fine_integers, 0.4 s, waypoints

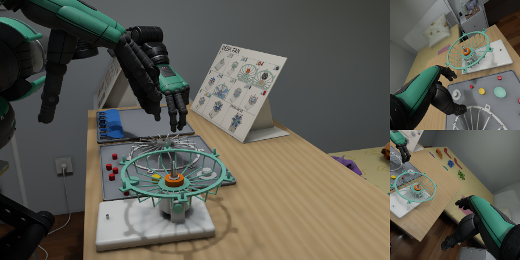R 419 -239 322, 0 0 -100, 91 42 0, 96, tips 15 -12 123, 21 106 124, 4 106 125, -13 107 122, -28 104 102. L 456 190 158, 1 0 -100, -60 80 0, 75, tips 15 -2 124, 24 -91 126, 6 -92 125, -10 -41 66, -22 -39 60. Base. Camera 540 -647 442, -2 94 -34, 100 2 -1
41949,-23936,32163,16978,26431,-6,9600,1496,-1207,12305,2110,10568,12423,397,10635,12532,-1253,10671,12162,-2815,10437,10222,45581,19028,15833,-9851,29764,-39,7477,1522,-155,12422,2411,-9106,12569,604,-9158,12499,-1010,-4051,6556,-2151,-3876,5956,0,0,0

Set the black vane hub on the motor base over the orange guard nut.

41963,-23936,32165,16974,26421,-23,9600,1492,-1200,12307,2112,10562,12425,393,10631,12533,-1256,10666,12164,-2816,10434,10224,42609,33559,14590,-14043,28115,76,7463,1529,-164,12425,2408,-9126,12567,595,-9119,12496,-1014,-4058,6561,-2125,-3874,5962,-4,4,4
